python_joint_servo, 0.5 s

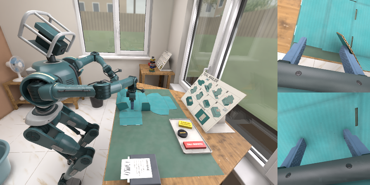R joints 92 8 -99 66 -85 82 -120, 535 -15 795, 0 0 -100, -4 -100 0, 79. L joints 108 65 -115 131 -123 65 -107, 452 239 841, 56 -2 -83, -5 -100 -1, 70. Torso joints 259. Base. Camera 460 -865 1329, 13 89 -44, 99 -13 3
right.servo_j([1.599, 0.148, -1.732, 1.160, -1.483, 1.440, -2.100])
right.gripper.move(0.079)
left.servo_j([1.881, 1.129, -2.003, 2.291, -2.149, 1.141, -1.874])
left.gripper.move(0.070)
torso.move(0.259)
base.move(0.000, 0.000, 0.000)

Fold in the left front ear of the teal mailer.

right.servo_j([1.576, 0.134, -1.747, 1.138, -1.491, 1.427, -2.108])
right.gripper.move(0.080)
left.servo_j([1.855, 0.903, -1.933, 2.242, -2.121, 1.219, -1.715])
